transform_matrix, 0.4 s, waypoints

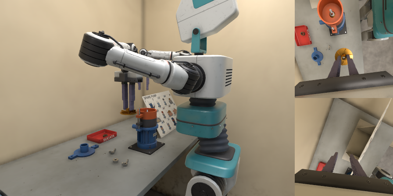R 566 -300 303, 0 0 -100, -97 -26 0, 50. L 328 198 275, 0 0 -100, -100 2 0, 23. Base. Camera -190 880 457, 51 -84 -16, -85 -52 1
right matrix: 0.260 -0.966 0.001 0.566 -0.966 -0.260 -0.002 -0.300 0.002 0.000 -1.000 0.303; gripper: 0.050
left matrix: -0.021 -1.000 -0.002 0.328 -1.000 0.021 0.000 0.198 0.000 0.002 -1.000 0.275; gripper: 0.023
base: 0.000 0.000 0.000

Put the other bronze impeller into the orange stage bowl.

right matrix: 0.260 -0.966 0.003 0.565 -0.966 -0.260 0.001 -0.300 0.000 -0.004 -1.000 0.303
left matrix: -0.022 -1.000 0.004 0.340 -1.000 0.022 -0.002 0.107 0.002 -0.004 -1.000 0.298; gripper: 0.000
